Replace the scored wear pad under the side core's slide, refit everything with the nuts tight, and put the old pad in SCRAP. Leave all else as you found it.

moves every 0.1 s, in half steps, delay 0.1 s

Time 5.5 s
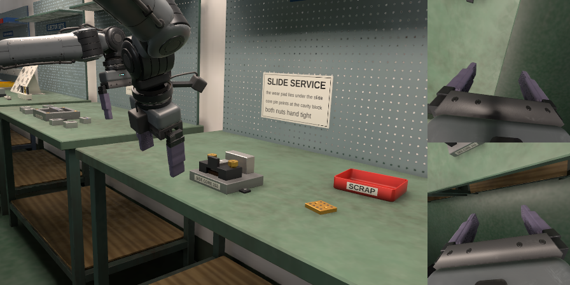C511 R475545437504590543565530430094e453461336 L434538540517598496427510432094e353497489

hold
B502499503
B508497513
B515494525
B523491538
B530489549
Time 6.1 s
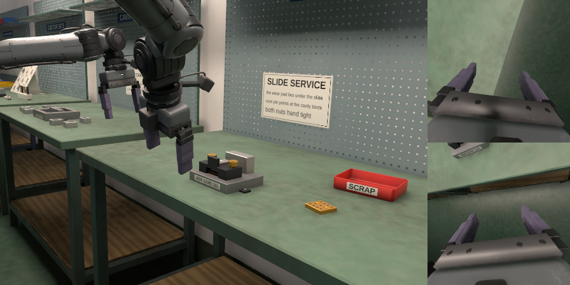C511 R481545445501590543570530435094e467461343 L433538545517598498432510427094e356497489

B536487558
B540486565
B543485571
B545484574
B546484575
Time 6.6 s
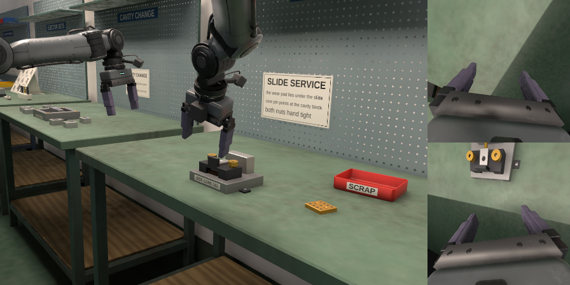C511 R498545481490590542584530455094e510461378 L427538566517598502453510412094e366497491

B546484574
B544485572
B540486566
B535487559
B530489550
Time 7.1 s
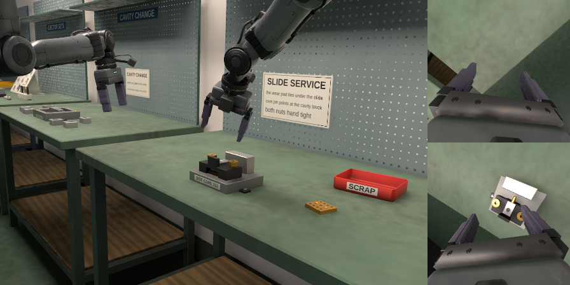C511 R506544521480590538593530478094e544461425 L415538584516598507477510403094e376497497

B524491539
B517494527
B509497515
hold
hold
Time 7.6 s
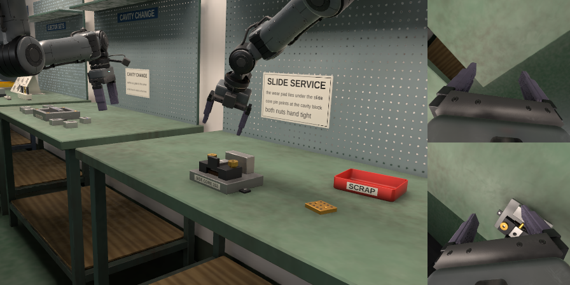C511 R506544535476590536594530487094e553461443 L409538590516598508486510401094e378497499

hold
hold
hold
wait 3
R498500499499502502500
R497500500497506503500
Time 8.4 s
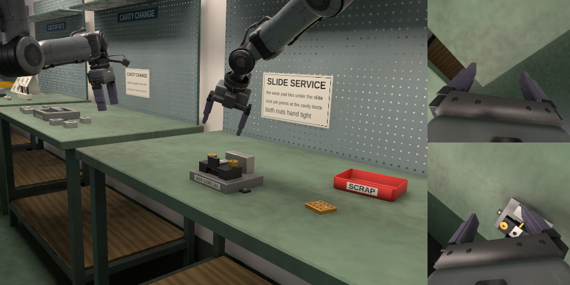C511 R506545535476590536594530486094e553461443 L409538590515598508486510401094e378497499

R494500501496508505500
R493502499496512505500e503500505
R494502498495514506500
R493500496492516506500e504502508
R488502498490520510500e502504510
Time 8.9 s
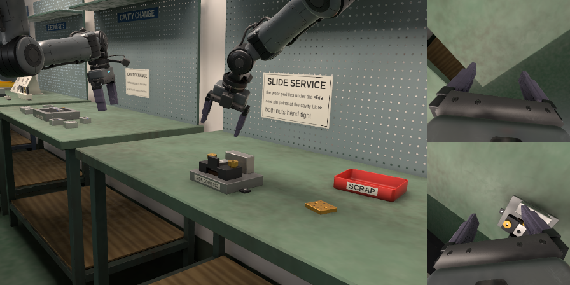C511 R504545534476591535591534475094e553461444 L409538590515598508486510401094e378497499

R487502497490524510500e501502511
R487502497488526511500e502502510
R487502497487528513500e502504510
R487502497487530513500e503504513
R485502496485534511500e503506513
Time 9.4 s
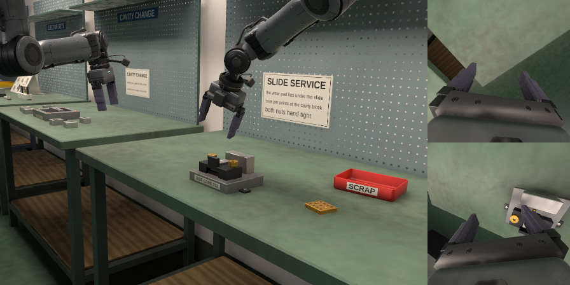C511 R501545534474592531578539450094e553462447 L409538590515598508486510401094e378497499

R485502493484536513500e504504514
R485502493484538513500e503504515
R487502494483540512500e503504518
R487502494481542513500e502504520
R485504493480544512500e502504520
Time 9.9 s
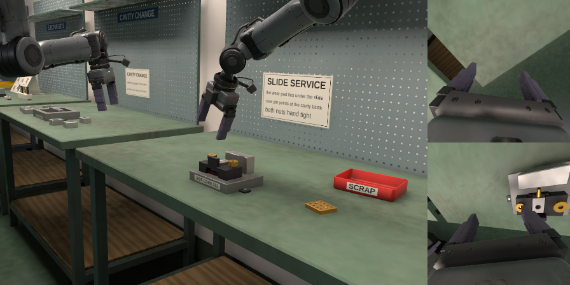C511 R496546532473593526550536421094e554463451 L409538590515598508486510401094e378497499

R486504491480546512500e503504521
R488502493478546511500e505504519
R489502491480548509500e503504521
R489502491480550509500e505502519
R492502491478552508500e503504521
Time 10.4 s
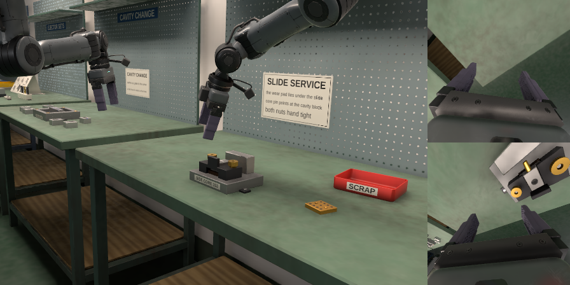C511 R493547530474595520506522403094e555464457 L409538590515598508486510401094e378497499

R495502491479552506500e504500524
R495502491479552506500e505500522
R496502489479554506500e503500521
R498502490479554503500e502502523
R499502492480554502500e502500523
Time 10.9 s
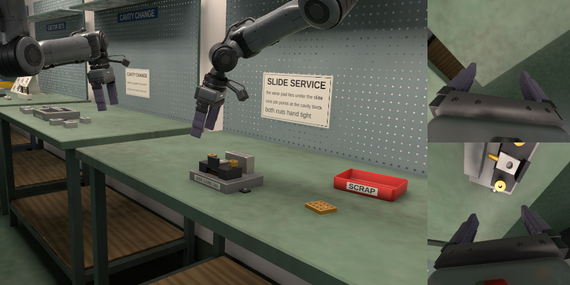C511 R492547527477596513457502410094e556465463 L409538590515598508486510401094e378497499

R499502492482554500500e503500521
R502502491482554500500e505500522
R502500491484554500500e506498521
R505500491486554499500e505496519
R508502491486552499500e502496520
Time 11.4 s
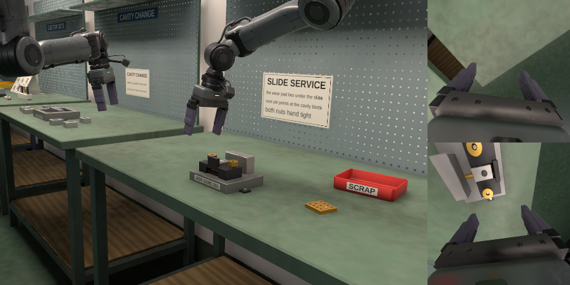C511 R492548525482598508418489444094e558464468 L409538590515598508486510401094e378497499

R508502494487552497500e502498520
R508500494488550495500e502498520
R508500494488548495500e503498518
R511500493491546495500e503496518
R511500493491544495500e503496515
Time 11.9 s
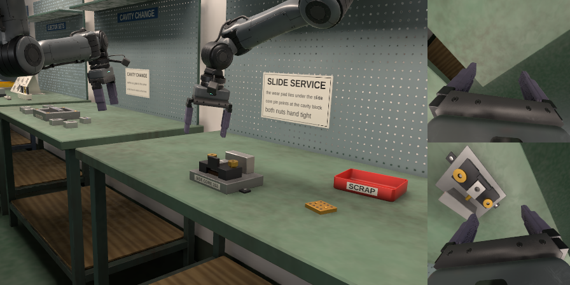C511 R494548523488599504401489489094e558463473 L409538590515598508486510401094e378497499

R511500493493542496500e503494515
R510500498494540495500e503496515
R511500496495538493500e501498514
R510498498497536495500e501498511
R511498496497532495500e502496510
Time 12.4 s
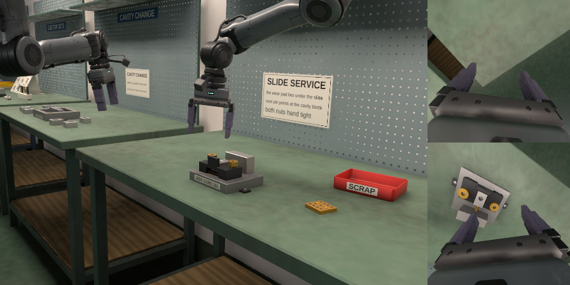C511 R497548521494600502404494528094e559462477 L409538590515598508486510401094e378497499

R510498498497530495500e502498510
R508500499498526496500e502498510
R507500498498522496500
R508500496497520497500
R504500498498516499500e502494507
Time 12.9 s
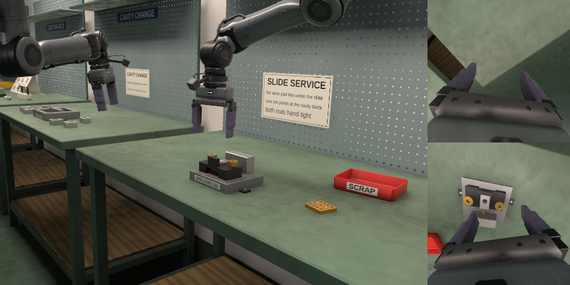C511 R499547521499600500414498552094e559462479 L409538590515598508486510401094e378497499

R504500498500514497500
R504498501500510497500
R501500498500506500500
hold
hold
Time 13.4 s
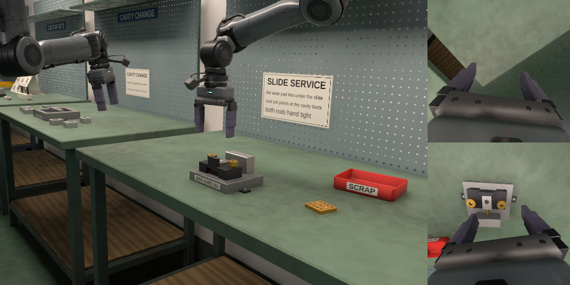C511 R500547521500600500420500560094e560461479 L409538590515598508486510401094e378497499

hold
R500510503500508500460
R499520504498516499460
R496522507500518500460
R496522507500520500460
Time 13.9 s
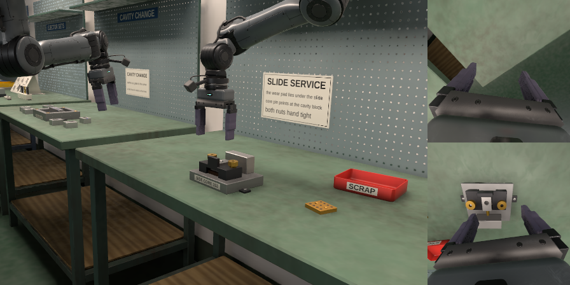C511 R500550521500600500425500566084e559463479 L409538590515598508486510401094e378497499

R498524506500520500460
R496524505500518500474
R497524503500514500500
R499524504500510500500
R500526503501506498500
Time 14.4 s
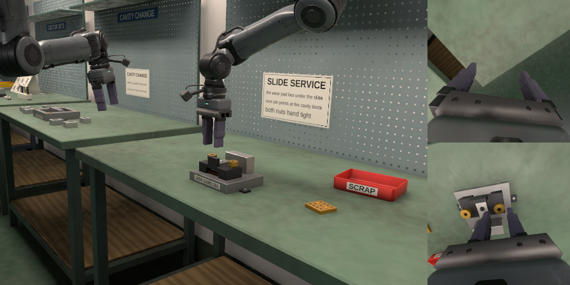C511 R500557523500600500436500577037e556466479 L409538590515598508486510401094e378497499

R500526500
R500526497
R500522500
R499512502
hold
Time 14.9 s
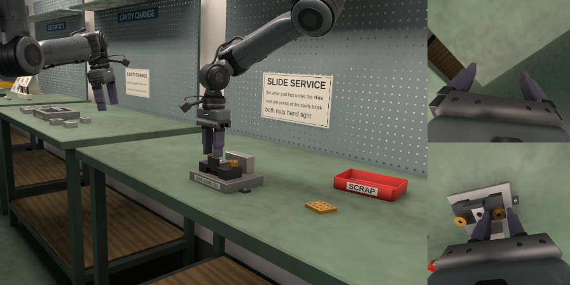C511 R500563523501600500438500578037e555468478 L409538590515598508486510401094e378497499

hold
R501500498
R501500498499500502463
hold
hold
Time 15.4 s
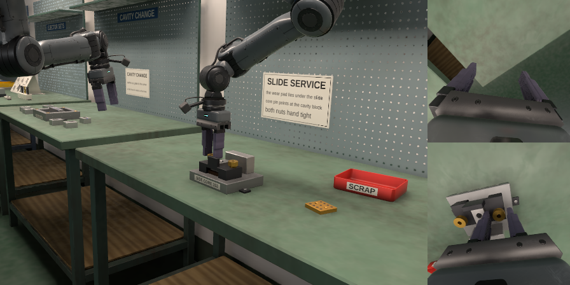C511 R500564523500600500438500578037e555468477 L409538590515598508486510401094e378497499

hold
hold
hold
R500500500500492500500
R500500500500452500500e507490514
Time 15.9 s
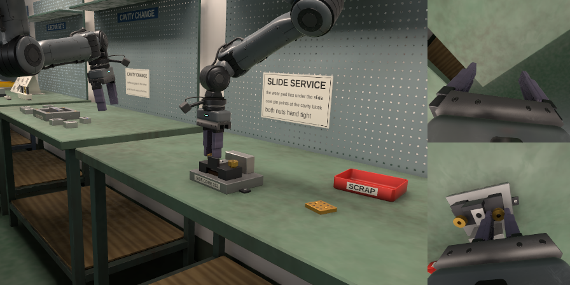C511 R499563523500600500436500577026e555468478 L409538590515598508486510401094e378497499

R500500500500410500500
R500500500500390500500
R501500498502386501500
R501500498502384501500
R501500498500384500500e509484523
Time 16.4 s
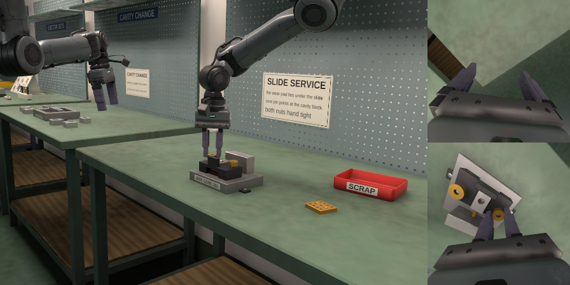C511 R499563523500600500401500489026e557464483 L409538590515598508486510401094e378497499

R501500498500386500500
R501500498500386500500
R504500498500386500500
R504500498500386500500
R504500498500386500500
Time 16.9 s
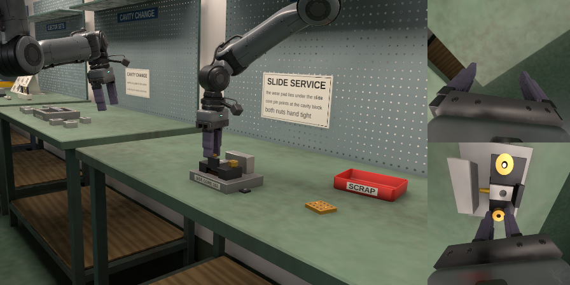C511 R499563523499600500463500407026e559460488 L409538590515598508486510401094e378497499

R504500501500386500500e505486525
R504500501501386498500
R504500501501386498500
R504500501501386498500
R503500503501386498500
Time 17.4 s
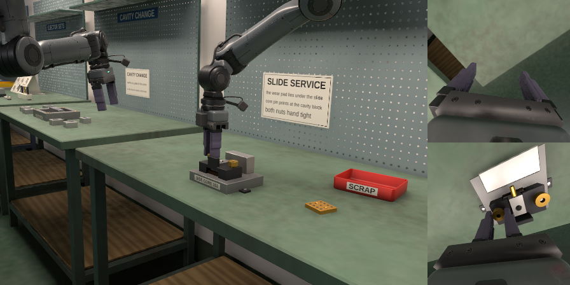C511 R499563522500600499565500424026e560457494 L409538590515598508486510401094e378497499

R503500503501386498500e504484524
R503500503502386501500
R502500504502384501500
R502500504502386501500
R502500504502386501500
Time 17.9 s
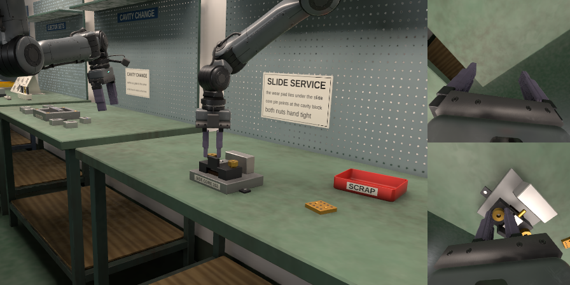C511 R499563522500600499598500522026e560453500 L409538590515598508486510401094e378497499

R502500504502386501500e500484526
R500500503502386501500
R500500503502386501500
R500500503500386500500
R499500502500386500500
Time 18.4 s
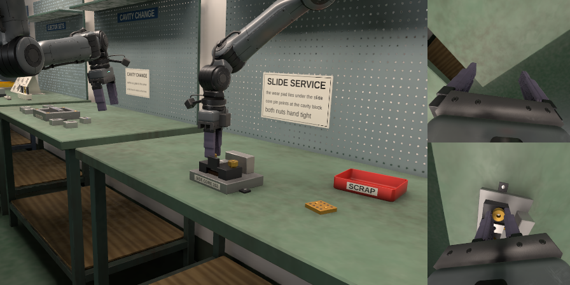C511 R500563522500600500526500597026e560449506 L409538590515598508486510401094e378497499

R499500502500384500500
R499500502500392500500e493482531
R499500502500434500500
R500500500500478500500
hold
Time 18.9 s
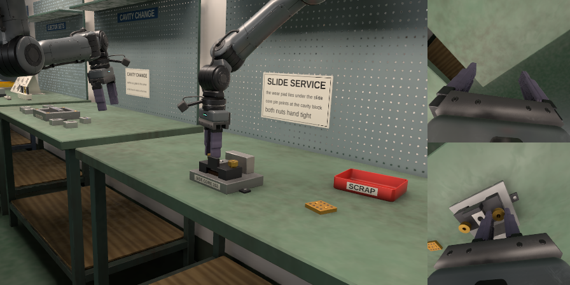C511 R500563523500600500455500589026e559446512 L409538590515598508486510401094e378497499

hold
R498500499500500500510
hold
hold
hold
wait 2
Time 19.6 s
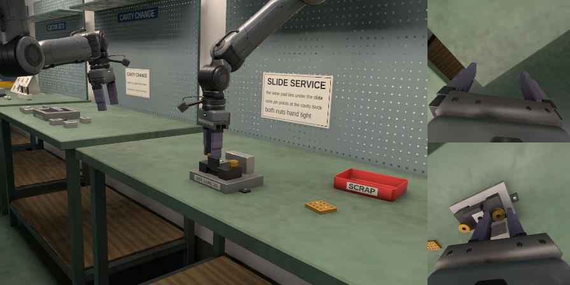C511 R499563523500600500455500589036e559446512 L409538590515598508486510401094e378497499

R502500501500508500500
R502500501500550500500
R500500500500594500500
R500500500500614500500
R500500500500618500500
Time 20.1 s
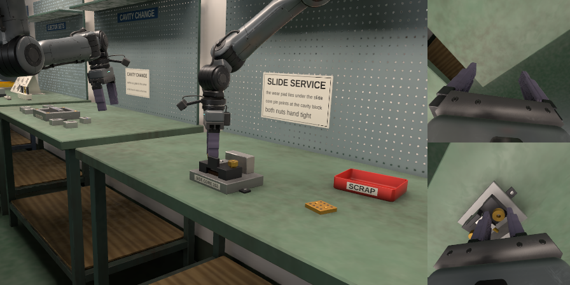C511 R499563523500600500512500599036e560449507 L409538590515598508486510401094e378497499

R500500500500618500500
R500500500500618500500e501512480
R500500500500618500500
R502500501500618500500
R500502500500618500500
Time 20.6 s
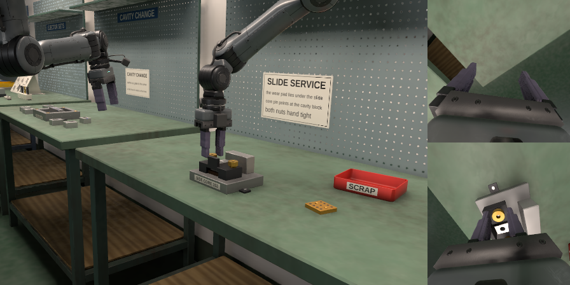C511 R500563523500600500595500532036e561453500 L409538590515598508486510401094e378497499

R500500500500618500500
R500500500498618499500
R500500500498618499500
R499500502500618500500e499510486
R500500500500616500500
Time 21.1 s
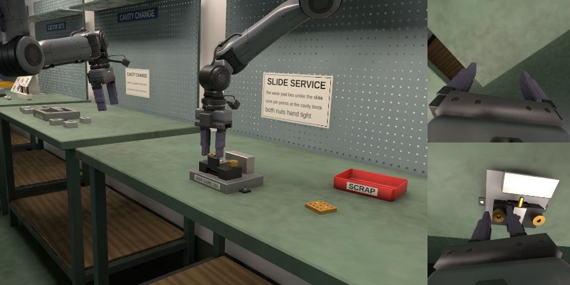C511 R499563523500600500570500428036e560456494 L409538590515598508486510401094e378497499

R500500500500618500500
R498500499498618499500
R500502500498618499500
R499502502500618500500
R500500500500618500500
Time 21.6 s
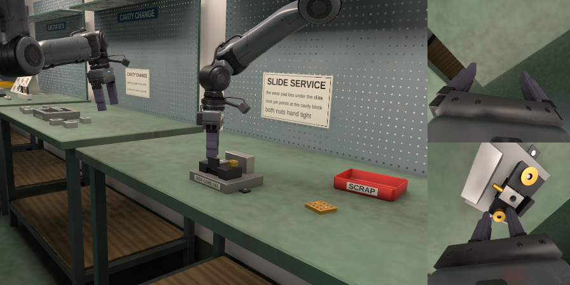C511 R499563523499600500466500406036e559460488 L409538590515598508486510401094e378497499

R501500498498618499500e496510483
R500500500498618499500
R499500502500610500464
R500500500500568500500
R500500500501524498500
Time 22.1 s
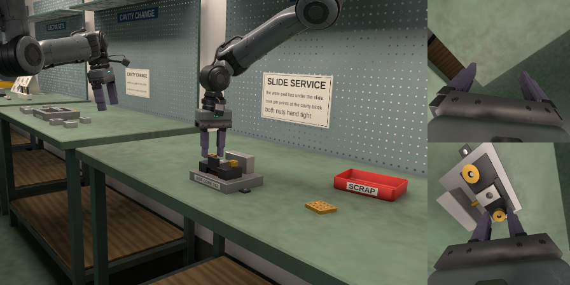C511 R499563522500600499403499474036e558463484 L409538590515598508486510401094e378497499

hold
R502500501500500500500
hold
R502500501500490500500
R502500501500450500500
R502500501500406500500
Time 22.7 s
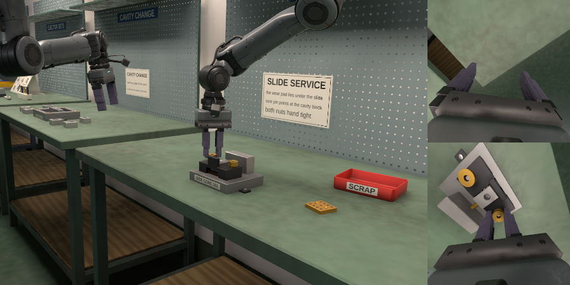C511 R499563522500600500405500468025e558463484 L409538590515598508486510401094e378497499

R502500501500386500500e508484525
R502500501500382500500
R502500501500382500500
R502500501500382500500
R502500501500380500500
